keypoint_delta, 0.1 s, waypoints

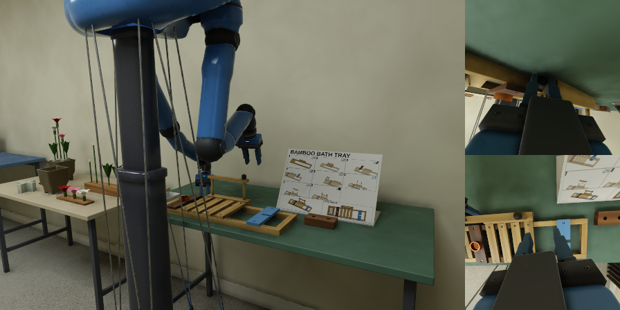R 83 262 1372, 15 94 31, 91 0 -42, 44. L -154 487 1585, 3 78 -63, 100 1 6, 21. Base. Camera 1306, 0 17 99, 100 2 0

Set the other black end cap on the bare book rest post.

R501500501497500498498500499 L500500500479499500521499502 B500500500
